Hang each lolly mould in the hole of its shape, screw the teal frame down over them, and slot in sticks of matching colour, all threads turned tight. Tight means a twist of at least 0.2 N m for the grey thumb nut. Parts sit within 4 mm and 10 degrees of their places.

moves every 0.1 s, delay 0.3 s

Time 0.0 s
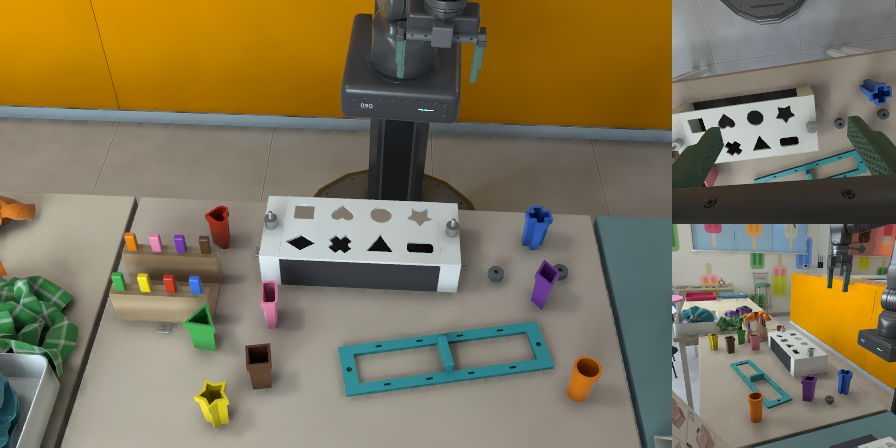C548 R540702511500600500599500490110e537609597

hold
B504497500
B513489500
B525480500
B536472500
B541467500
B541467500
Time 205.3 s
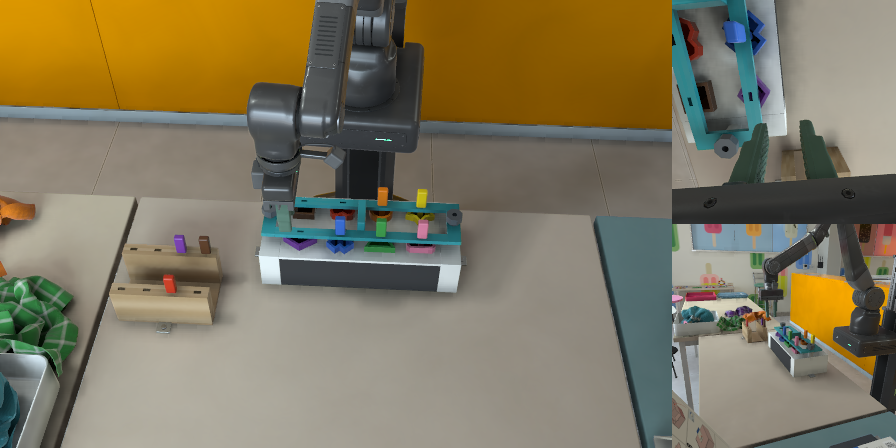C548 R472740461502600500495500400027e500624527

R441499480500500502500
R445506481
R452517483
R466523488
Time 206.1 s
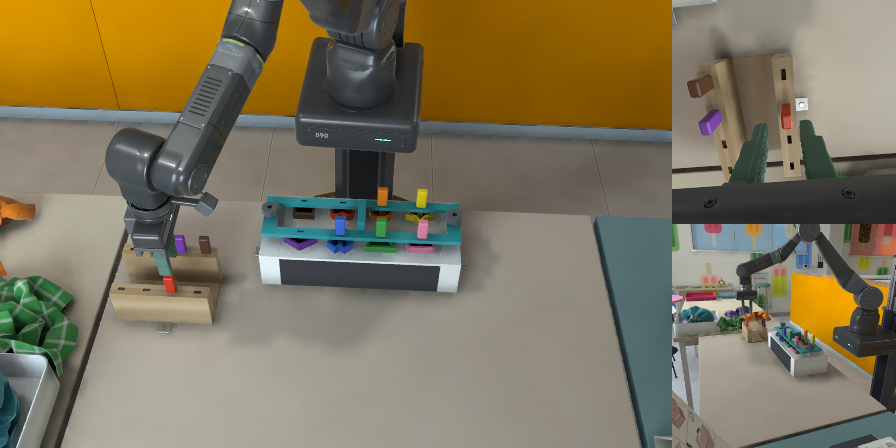C548 R430749445501600501495501400027e478643509

hold
hold
hold
hold
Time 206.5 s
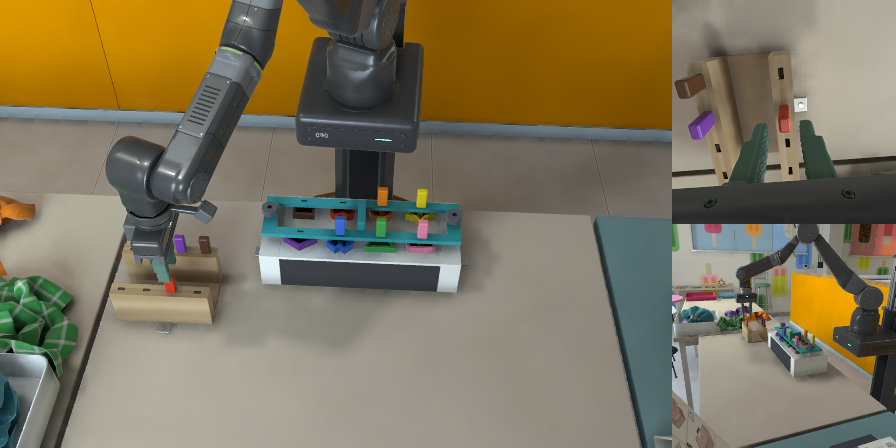C548 R430751445500600500495500400027e477644509

R502499501
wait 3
R499505501
R498511501
R499517501
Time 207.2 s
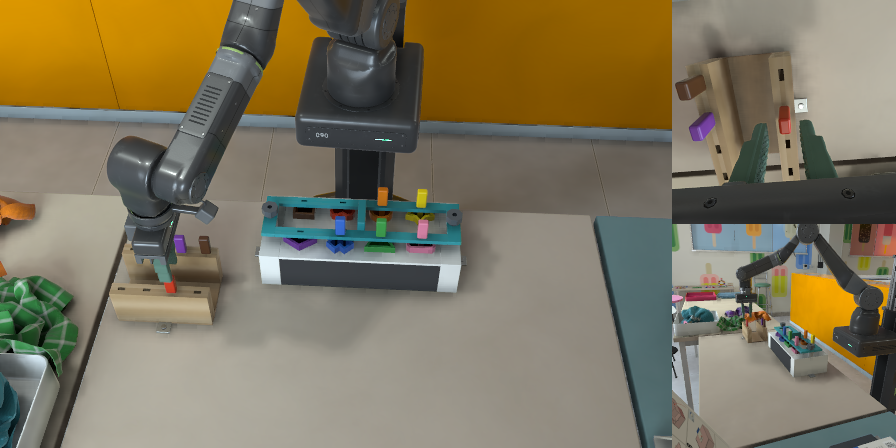C548 R430751445500600500495500400027e478644509

R500520501
R500519501
R500514500
R501507501
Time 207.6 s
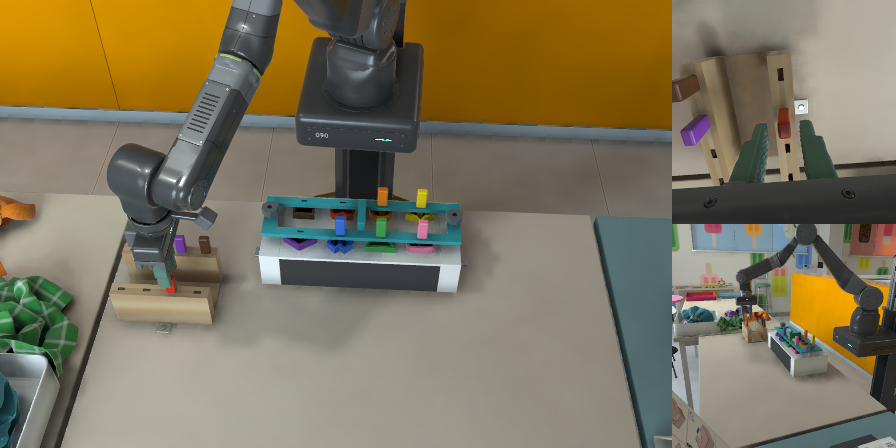C548 R430758445500600500495500400027e476647506

hold
hold
R501499500499500501481
hold
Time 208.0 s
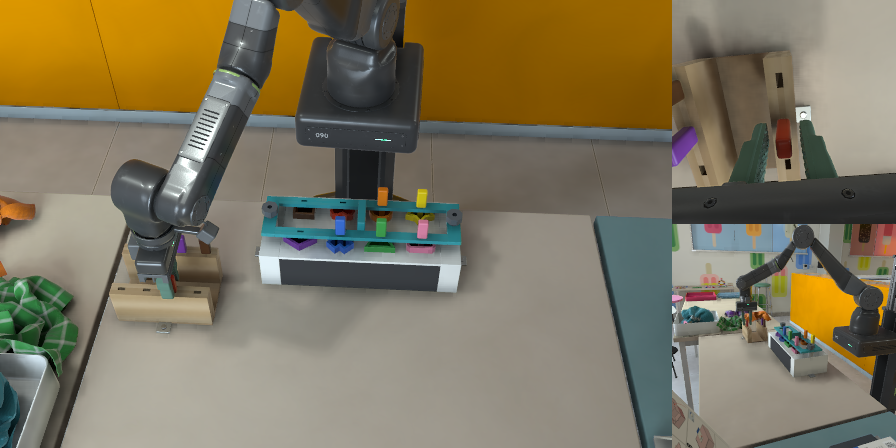C548 R430762445500600500495500400027e475649505

R501498501500500500500
hold
hold
hold
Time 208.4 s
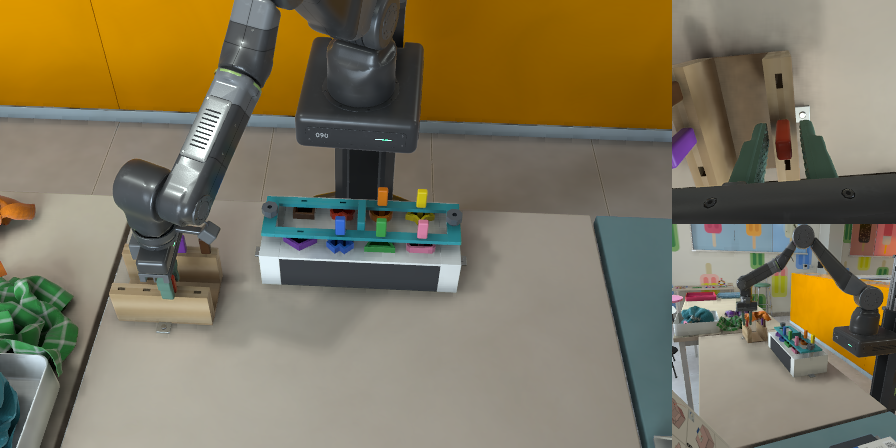C548 R430762445500600500495500400012e476649505

hold
R501499501500500500496
R501499501500500500504
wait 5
R501491501
R501481501
R501468500
R501459501
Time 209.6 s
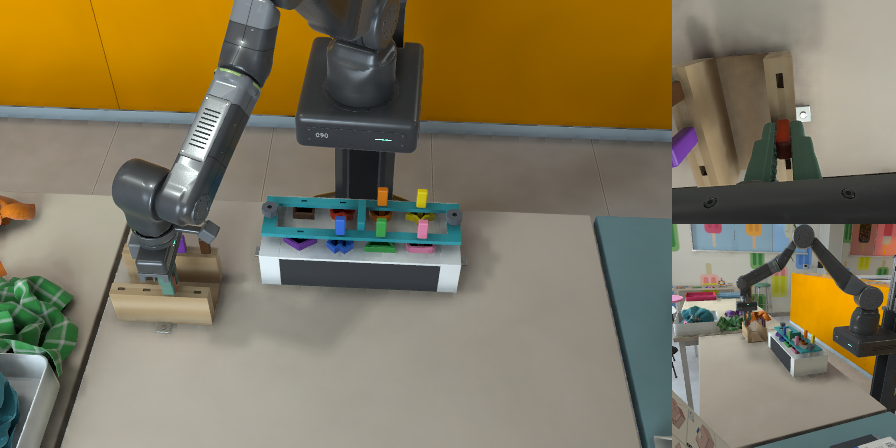C548 R430762445500600500495500400011e476648505

R502455502
R506458505
R521466513
R537475523
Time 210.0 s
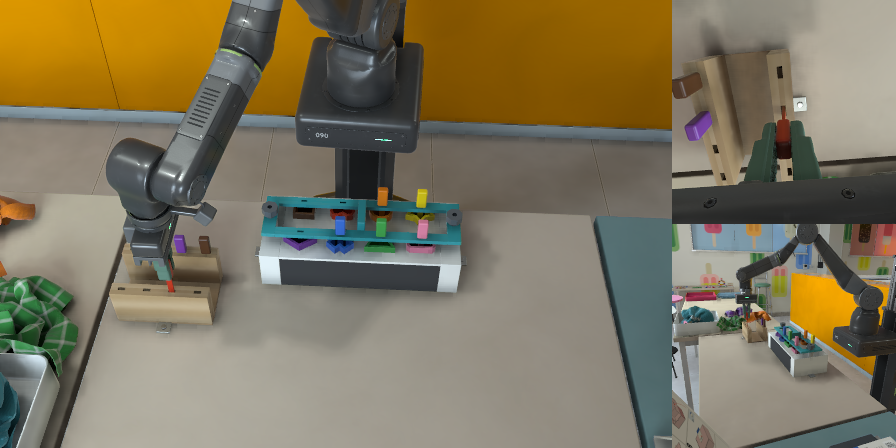C548 R430747445500600500495500400011e478641511

R549485531
R553493534
R554497535
R553499535
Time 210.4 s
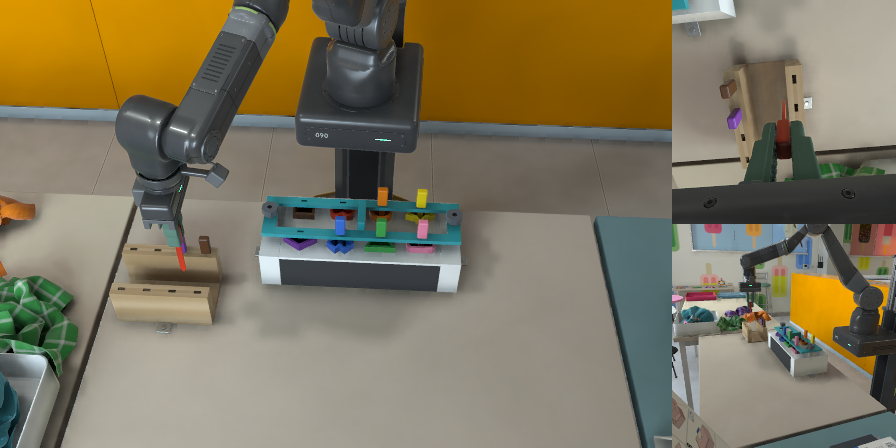C548 R441734452500600499495499400011e488629522

R553499535
R553499534
R553499534
R553500534
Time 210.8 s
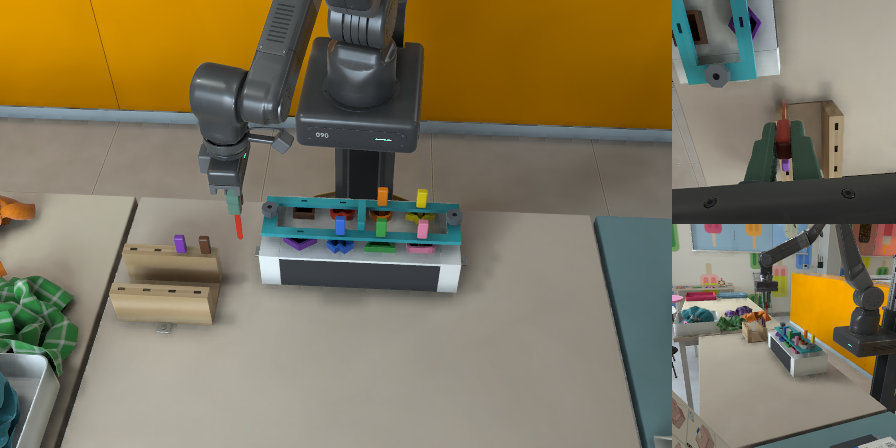C548 R467733470499600500495499400011e500619537

R551501534
R546502530
R533505521
R519506512
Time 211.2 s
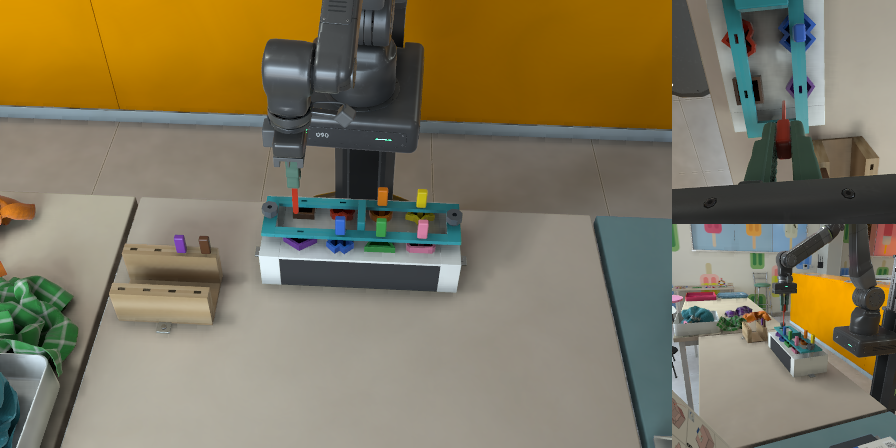C548 R489733485499600500495500400011e509613551

R508504505
hold
R500500500
hold
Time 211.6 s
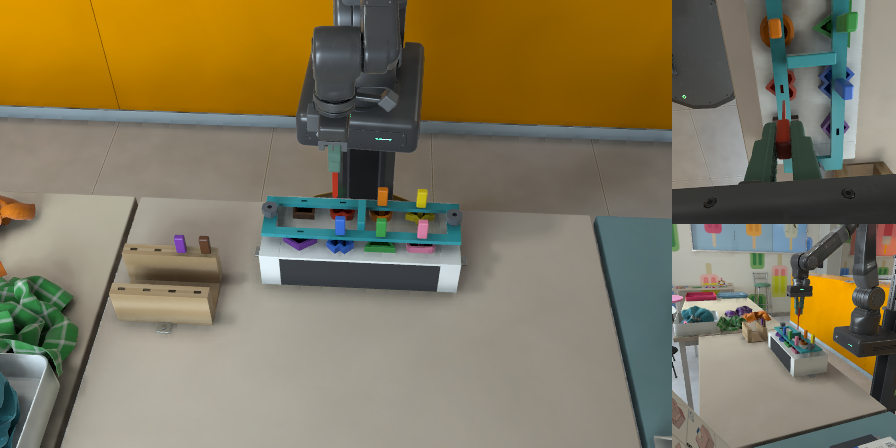C548 R499735491500600500495500400011e512612556

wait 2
R499500500
hold
R499500500
hold
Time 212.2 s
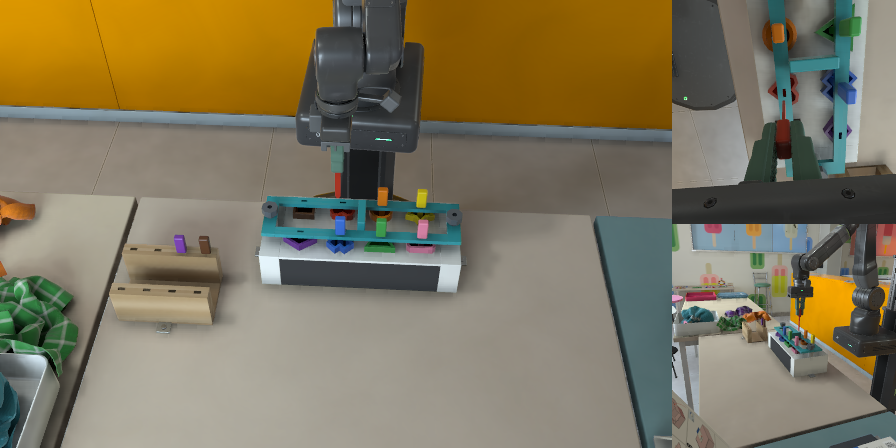C548 R499735491500600500495500400011e512612556

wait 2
R504501500
R507503500
R507505500
R505505500
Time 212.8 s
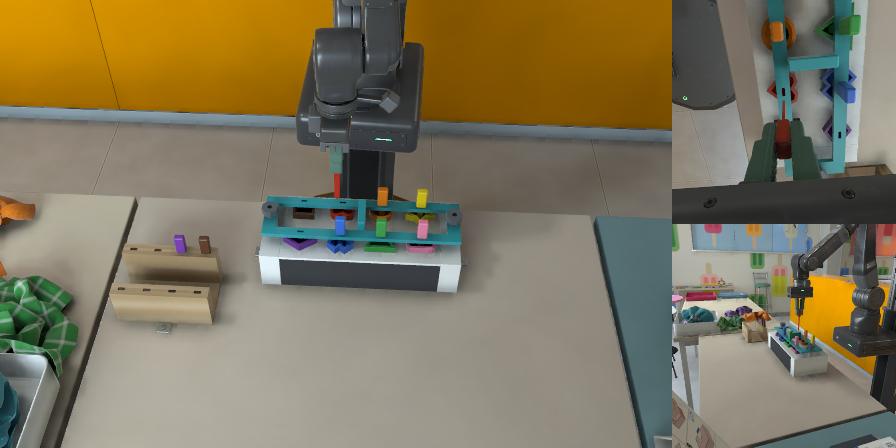C548 R499736491500600500495500400011e512612555

R502505500
R501505500
hold
R500500501
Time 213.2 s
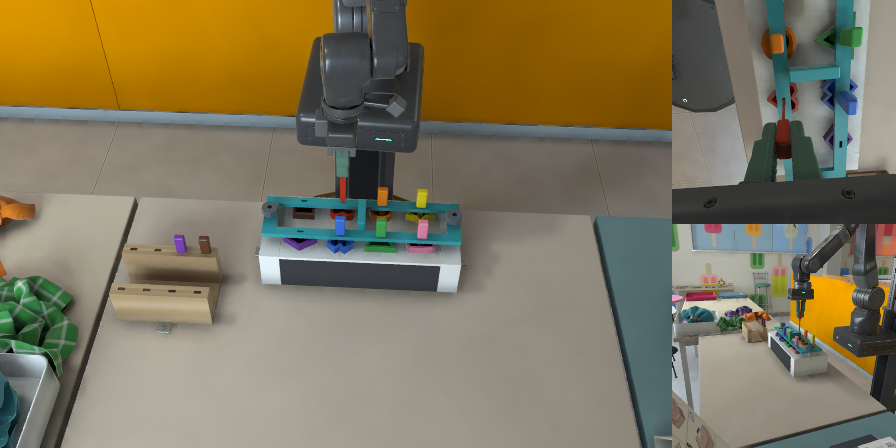C548 R502738491500600500495500400011e513612554

hold
hold
R500506501
R500514501
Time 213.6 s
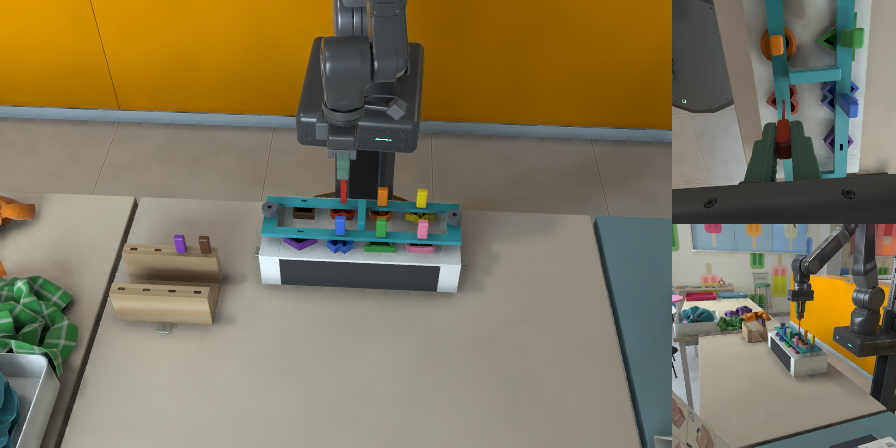C548 R502739491500600500495500400011e513612553

R500522500
R500526500
R500525501
R500521501
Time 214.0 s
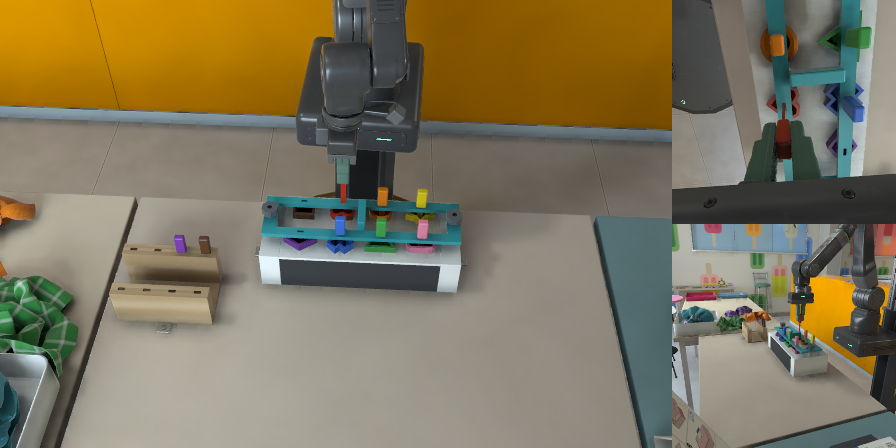C548 R502746491500600500495500400011e514614548

R500515500500500500500
R500509500
R500504501
hold
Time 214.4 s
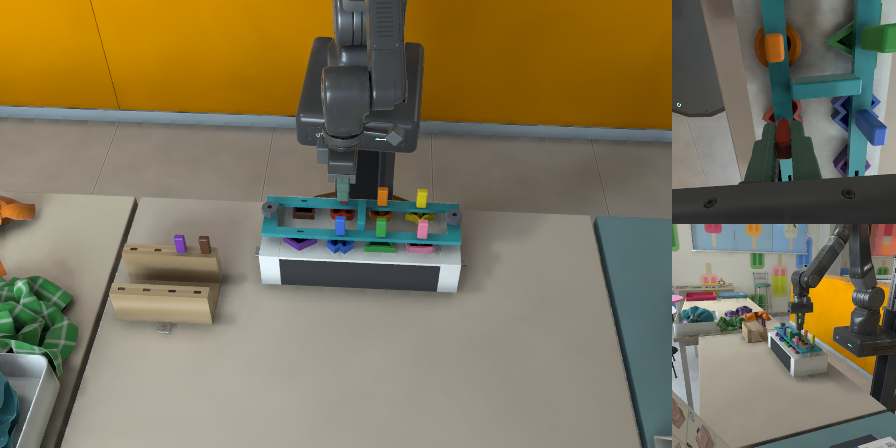C548 R502754491500600500495500400011e514617539

hold
R500500501500500500512
hold
hold
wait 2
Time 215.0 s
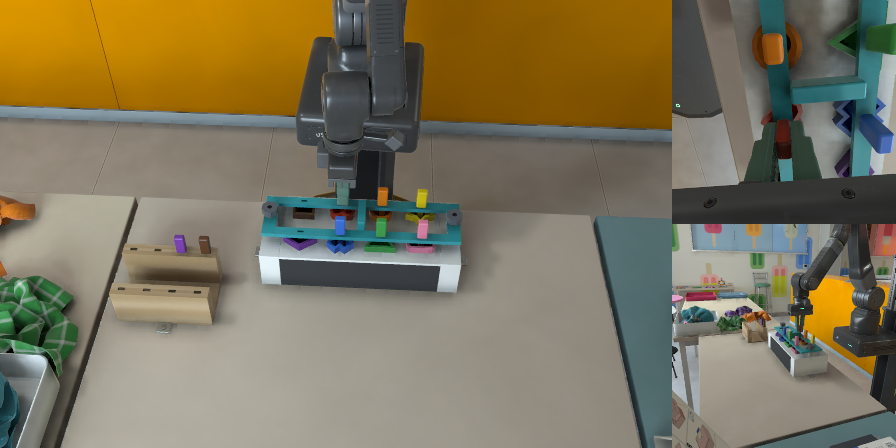C548 R502755491500600500495500400011e514618538

hold
R500498501
R500490500
R499481500
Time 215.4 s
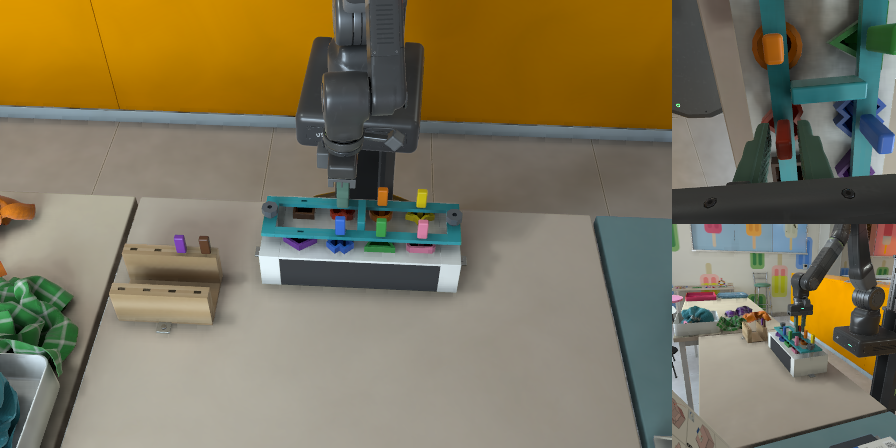C548 R502755491500600500495500400023e514618538

R498470501
R495465499500500500504
R484475494
R471491489
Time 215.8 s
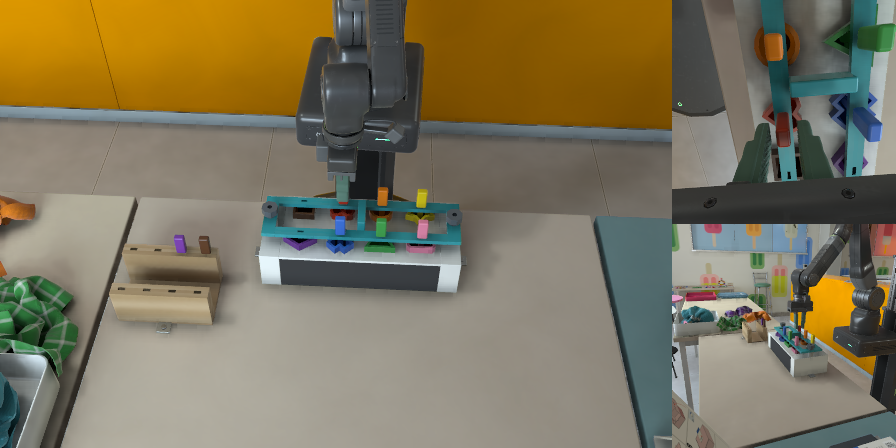C548 R501745491500600500495500400023e514615545

R457501483
R446504479
R442505478
R441506477
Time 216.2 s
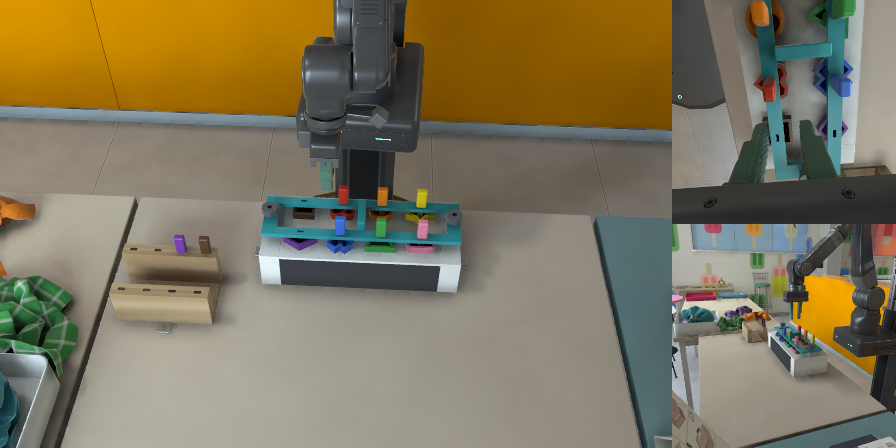C548 R490741486500600500495500400027e509615545

R441506477
R442506478
R445507479
R450510481
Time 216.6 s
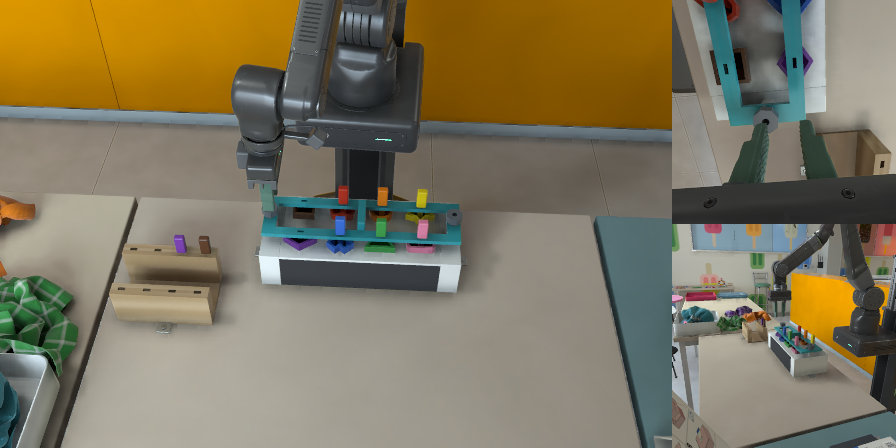C548 R461744474501600501495501400027e497621533

R467513487
R484514494
R495508499
R500502500
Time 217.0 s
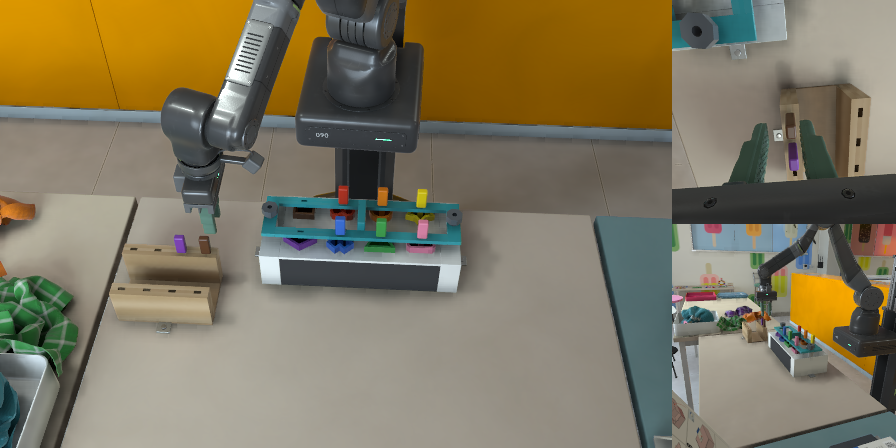C548 R443749466501600501495501400027e486629523

hold
hold
hold
hold
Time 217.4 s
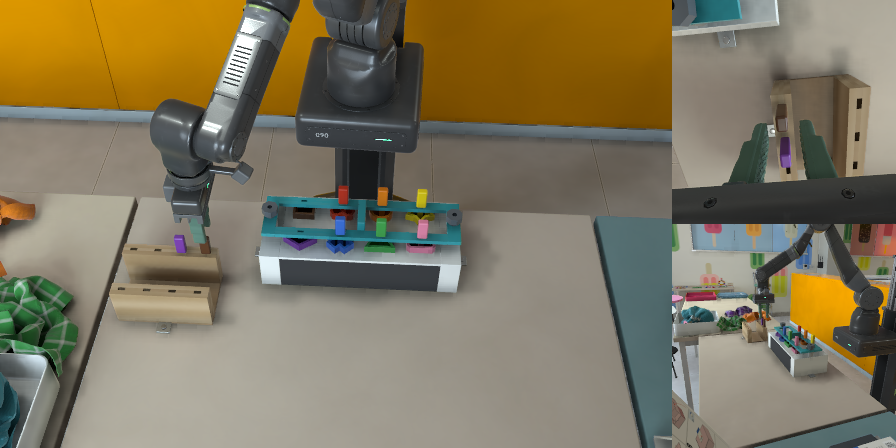C548 R442751466500600500495500400027e484631521

hold
R502499502
hold
R501499501
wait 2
R500505502
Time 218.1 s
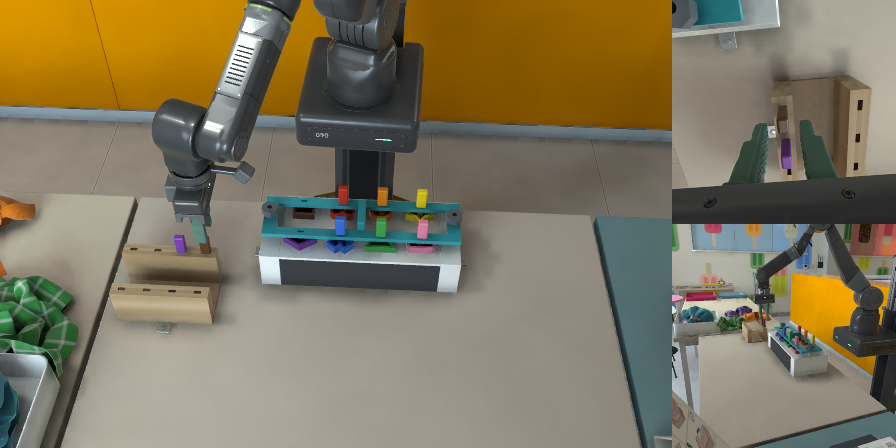C548 R442751466500600500495500400027e485631521

R499511502
R499518502
R500520502499500500500
R501518502
R501514501
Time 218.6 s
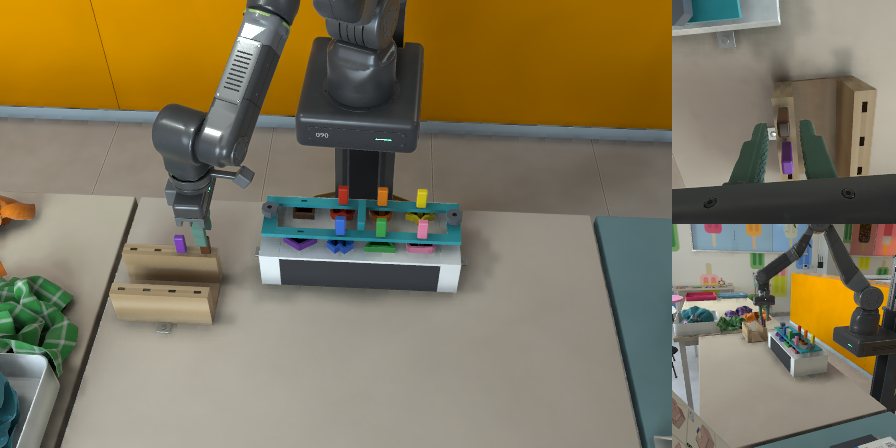C548 R442757467500600500495500400027e483633519

R501507500
hold
R501499501
R501499501500500500481
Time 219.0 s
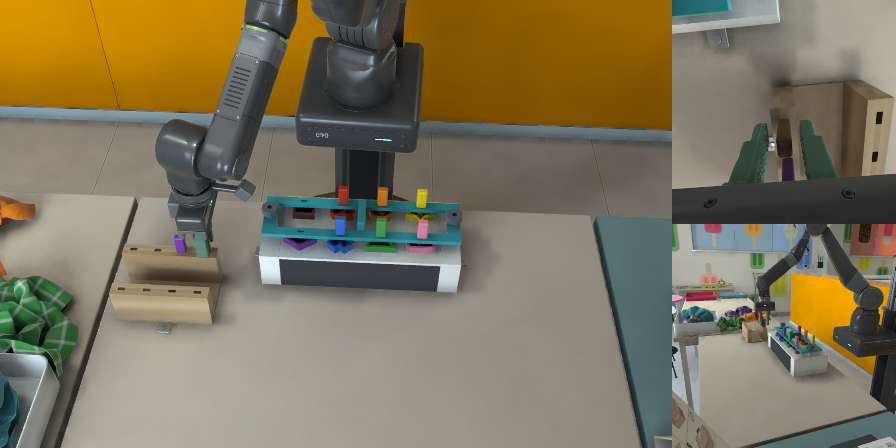C548 R442762467500600500495500400027e482636516

hold
hold
hold
hold
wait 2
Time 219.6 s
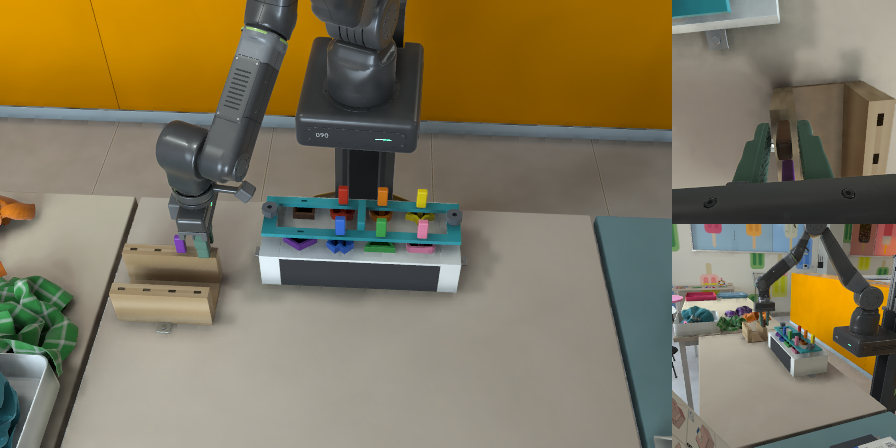C548 R442762467500600500495500400011e482636516

R501499501500500500496
R501499501500500500504
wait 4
R500492501
R500482501
R501470501
R501461501
R501456501
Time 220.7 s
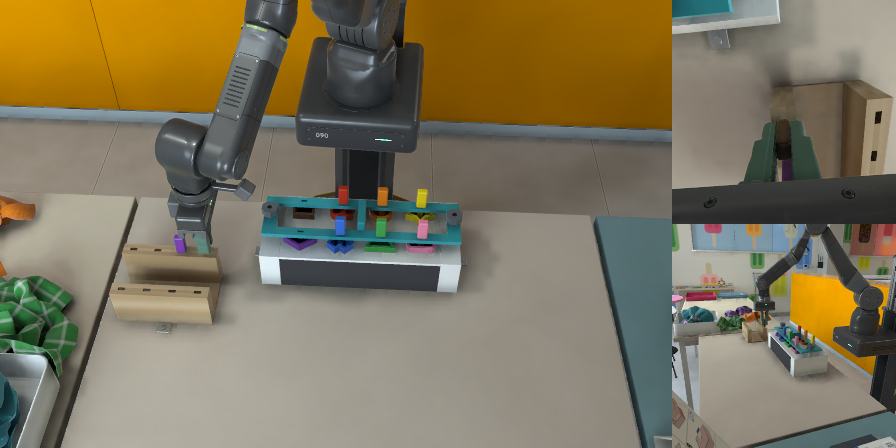C548 R442758467500600500495500400011e482634518

R503456502
R515458509
R528461517
R540472525
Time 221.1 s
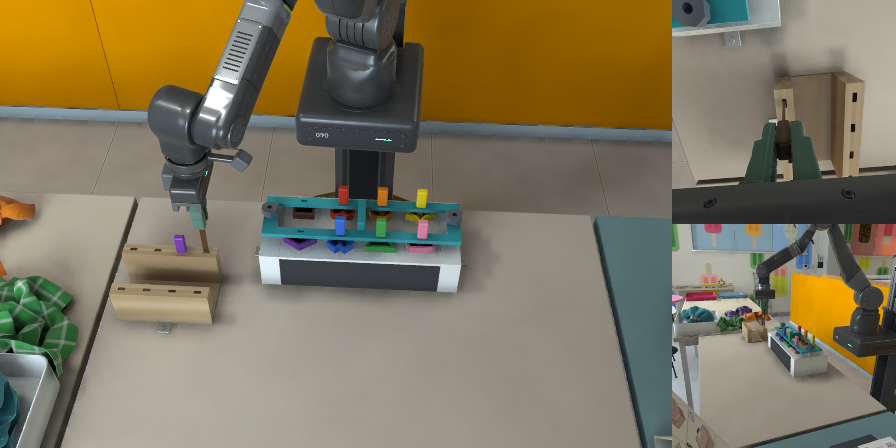C548 R443738467500600500495500400011e487626527

R548485530
R551495532
R551501532
R548507530
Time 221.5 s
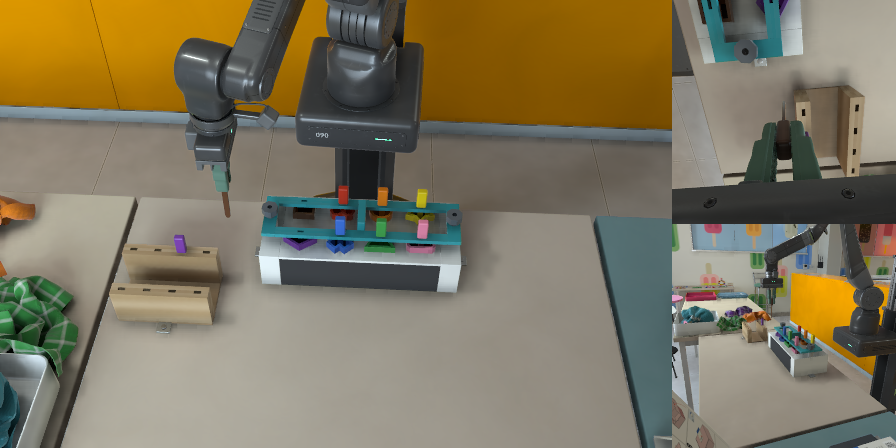C548 R458728477500600500495500400011e498617542

R541512527
R527515518
R512515508
R503510502
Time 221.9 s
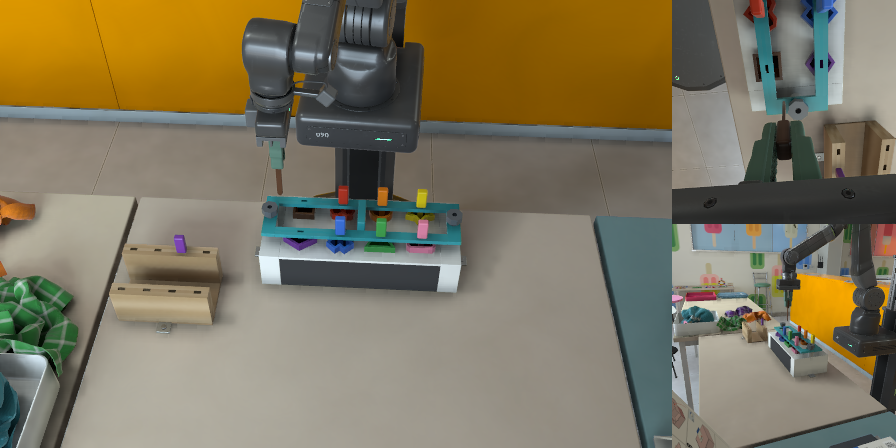C548 R480732491500600500495500400011e506612555

hold
hold
hold
hold
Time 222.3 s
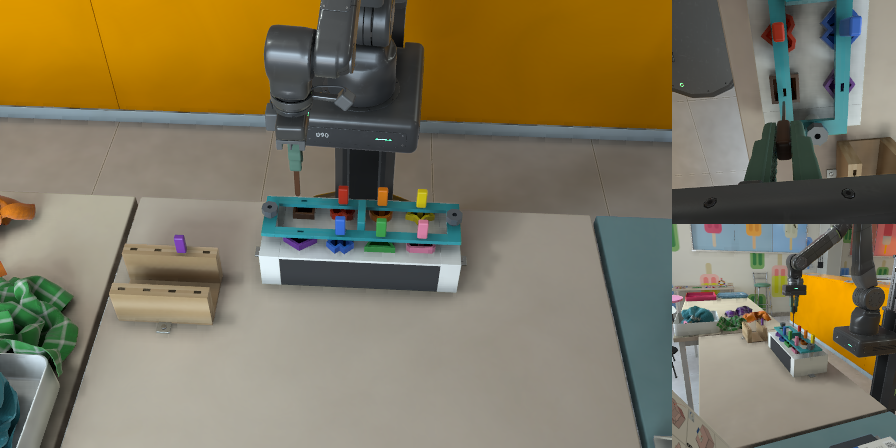C548 R481735492500600500495500400011e507612554

hold
R500500500
hold
hold
R500499500
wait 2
R504501500
R507503500
R508504500
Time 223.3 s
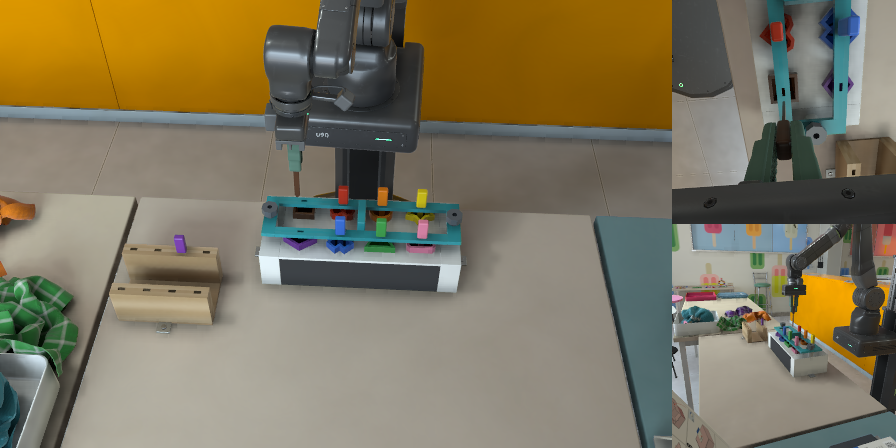C548 R481735492500600500495500400011e507612553

R506505500
R503506500
R501505501
R500503501
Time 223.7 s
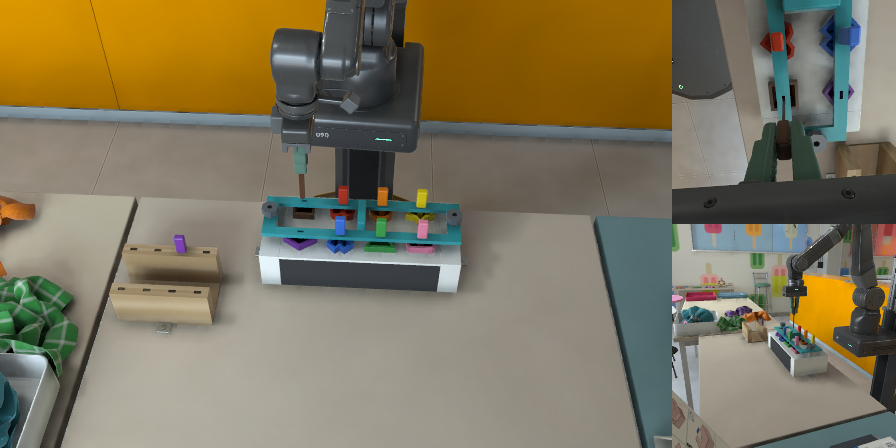C548 R484737492500600500495500400011e508613552

hold
hold
hold
R500506501
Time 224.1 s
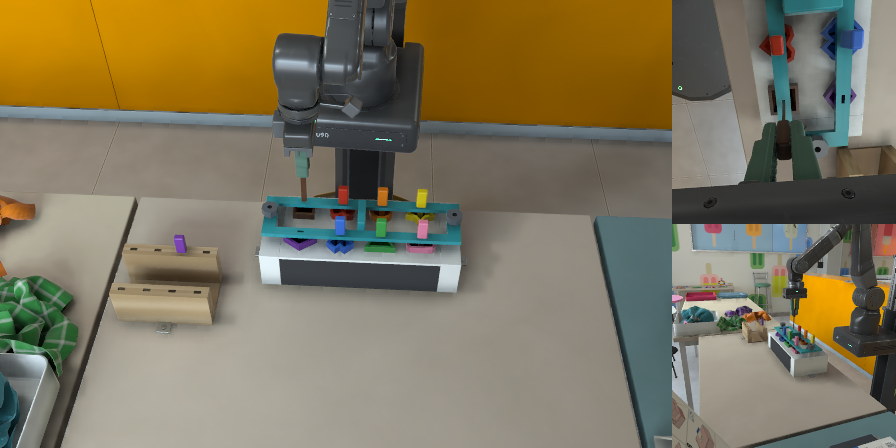C548 R484739492500600500495500400011e507613551

R500513501
R500521500
R500526500
R500525500
R500521501
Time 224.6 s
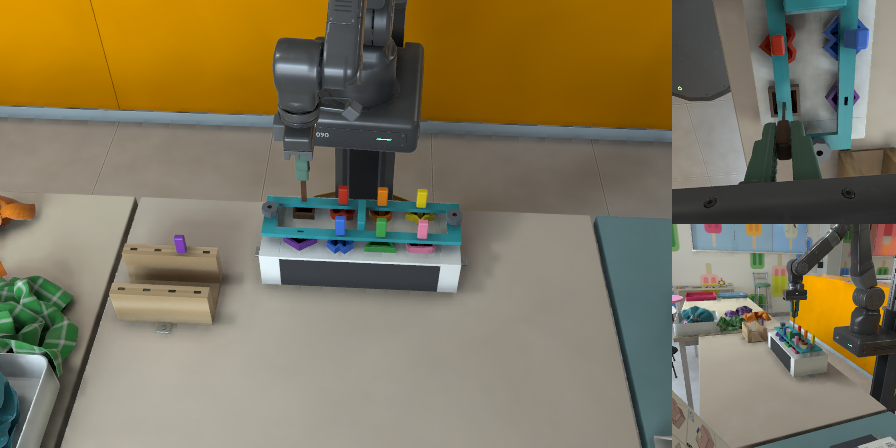C548 R484744492500600500495500400011e507614546

R501515501
R501509501
R500504501
hold
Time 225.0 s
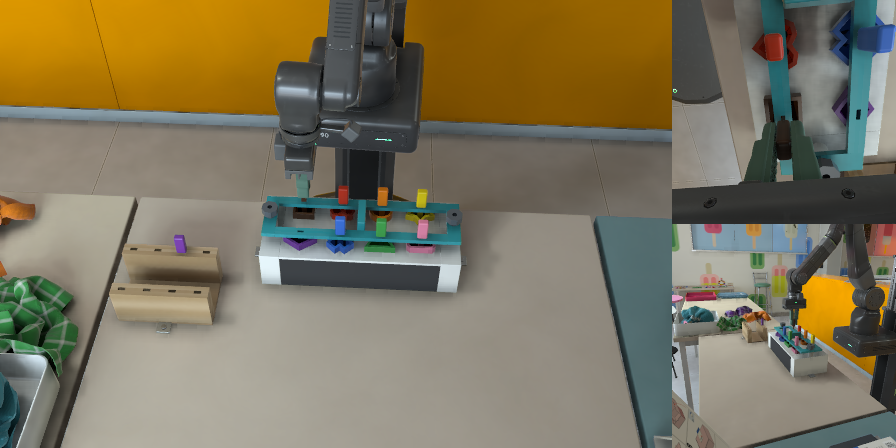C548 R484754492500600500495500400011e506618538

hold
hold
R500499500500500500512
hold
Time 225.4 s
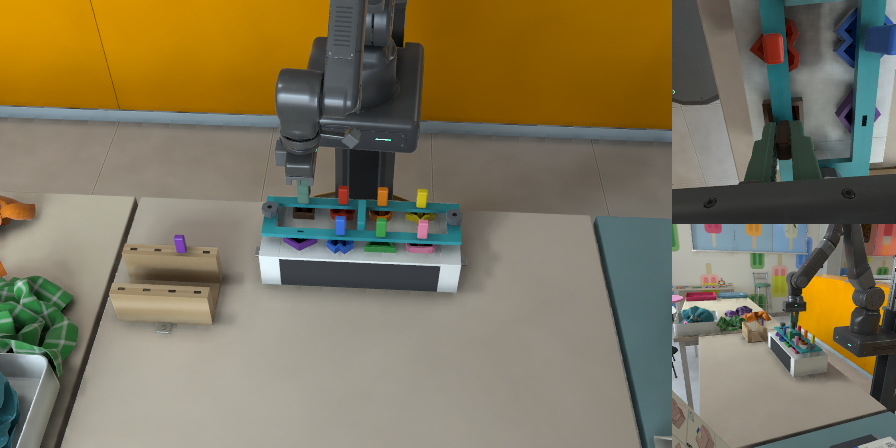C548 R484755492500600500495500400011e506618537

hold
hold
R501499501
R501492501
R500482501
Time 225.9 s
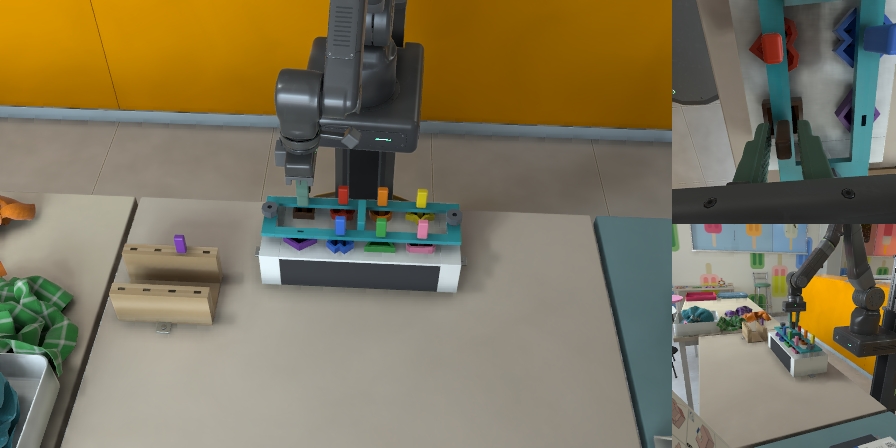C548 R484755492500600500495500400023e506618537

R498470500
R495464499500500500504
R486473494
R474487488
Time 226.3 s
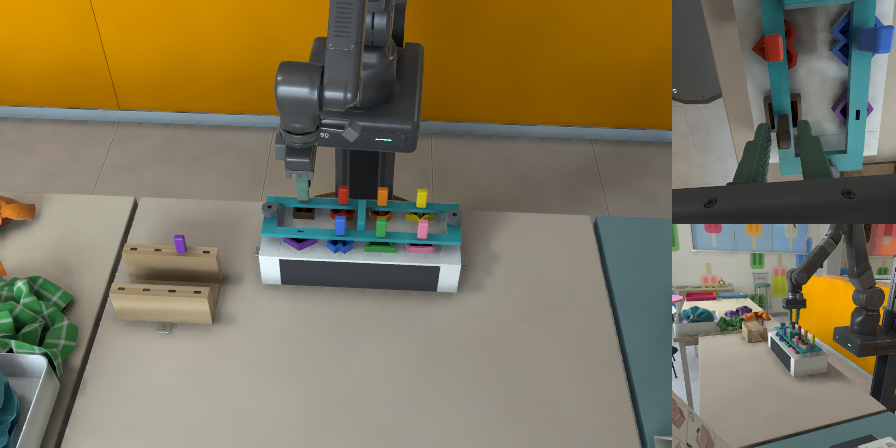C548 R484745491500600500495500400023e506615543

R460497481
R449500477
R444500476
R444500475
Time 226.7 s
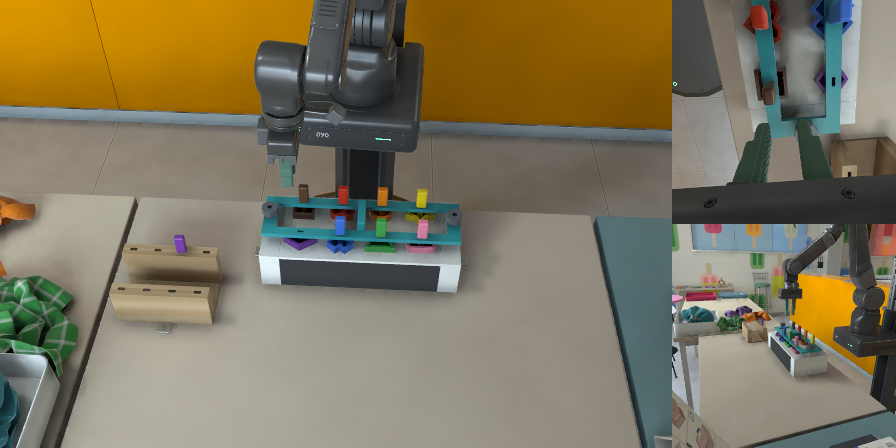C548 R473740486500600500495500400027e502616544

R444500475
R446502476
R453512479
R462521483
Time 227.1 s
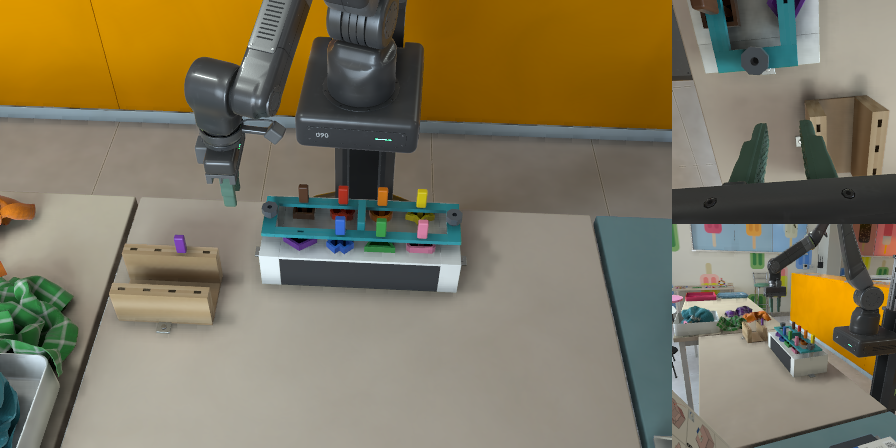C548 R445740473501600500495500400027e490623532

R478523491
R492519497
R500510500
hold
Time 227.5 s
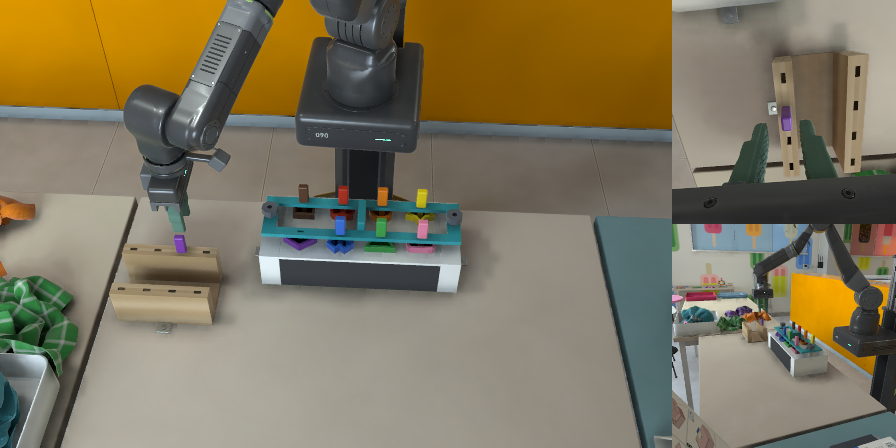C548 R431748467501600500495500400027e479632522

hold
hold
hold
hold
R502499501
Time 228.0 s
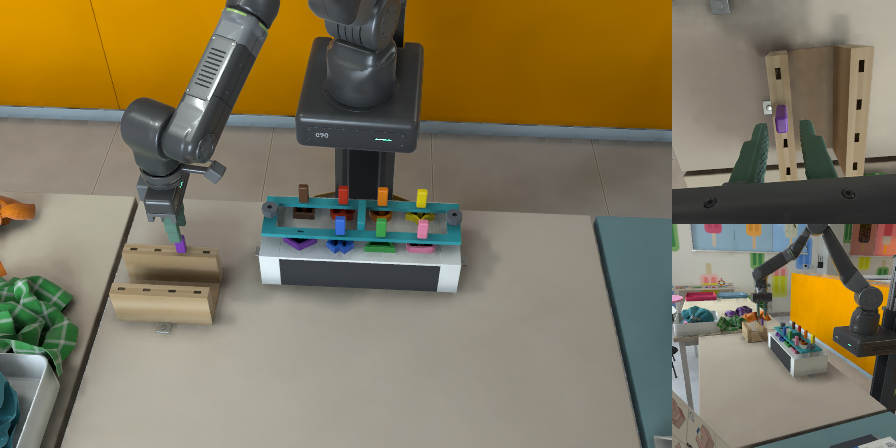C548 R431751466500600500495500400027e478633520

hold
R502499501
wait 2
R500505502
R499511503500499500500
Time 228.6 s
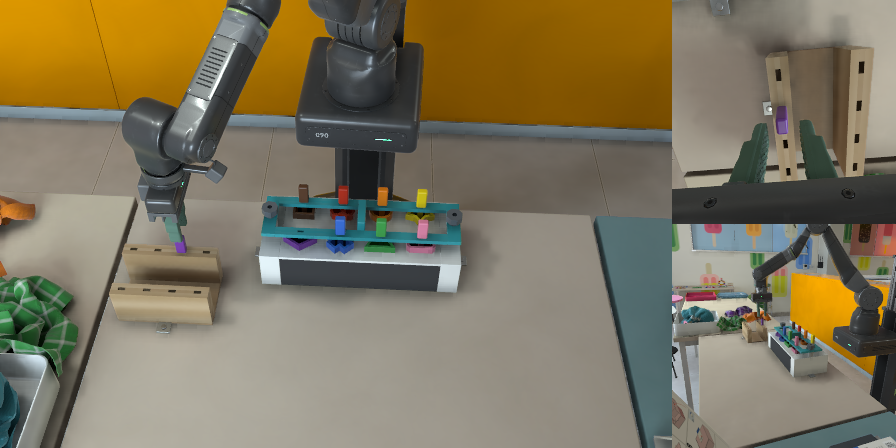C548 R432751467500600500495500400027e479633521

R499517502
R500520501
R501519501
R501513501
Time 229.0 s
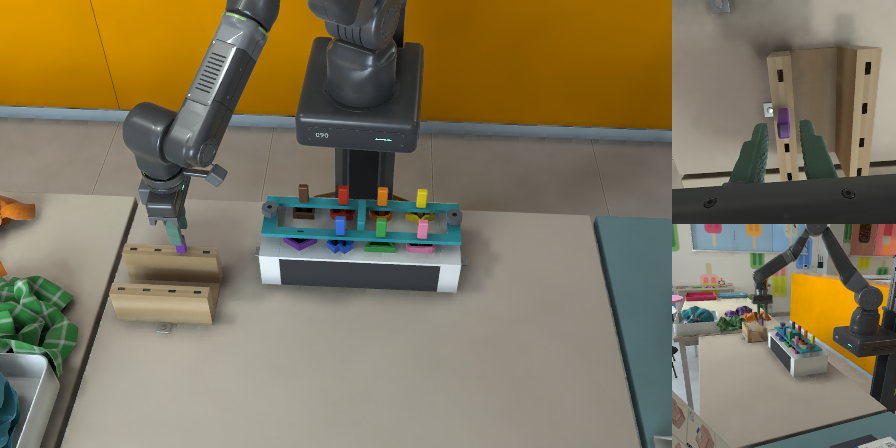C548 R431757467500600500496500400027e477635519

R501507501
hold
hold
R501498501500500501481
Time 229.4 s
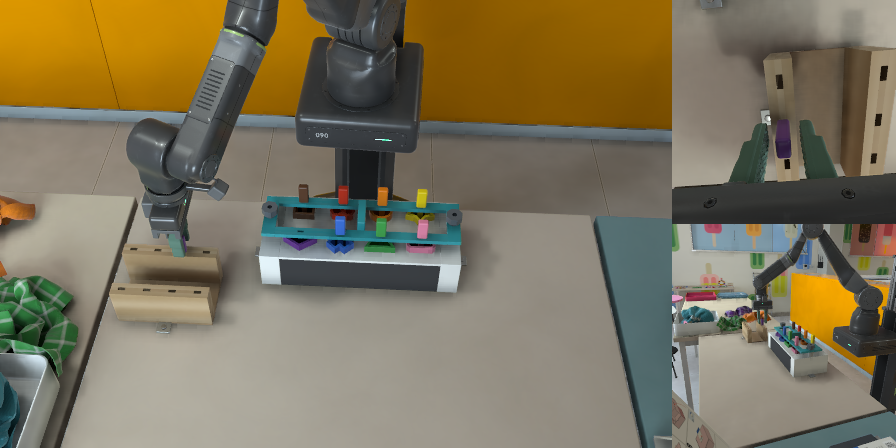C548 R431762467500600500496500400027e476638516

hold
R501499501500500500500
hold
hold
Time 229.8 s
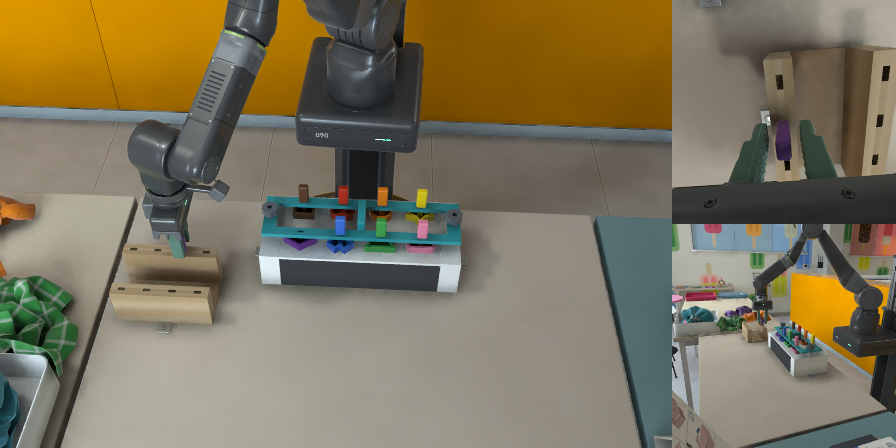C548 R431762467500600500496500400027e476638516

hold
hold
R501499501500500500496
R501499501500500500504
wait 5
R501492501
R501482501
R501470501
